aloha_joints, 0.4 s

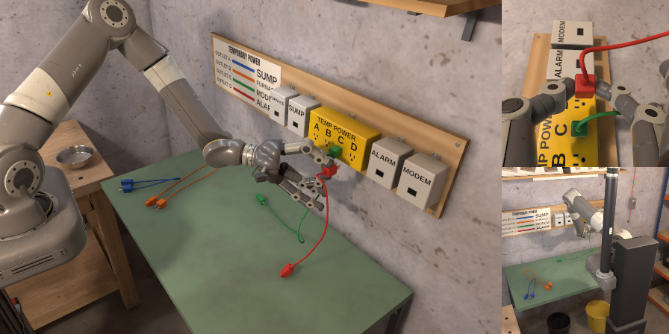R joints -35 56 -37 114 -130 63 -19, 711 -183 354, 64 -77 -4, -2 4 -100, 18, tips 0 -22 175, 30 94 177, 0 19 178, -30 95 176. Torso joints 985. Camera 150 -733 887, 44 70 -57, 84 -54 -1
[-0.615, 0.969, -0.645, 1.995, -2.267, 1.108, -0.328, 0.12, 0.000, -0.022, 0.175, 0.030, 0.094, 0.177, 0.000, 0.019, 0.178, -0.030, 0.095, 0.176, 0.985]

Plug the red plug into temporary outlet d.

[-0.594, 0.987, -0.642, 1.919, -2.237, 1.082, -0.368, 0.02, 0.000, 0.004, 0.163, 0.030, 0.094, 0.177, 0.000, -0.023, 0.155, -0.030, 0.094, 0.176, 0.985]
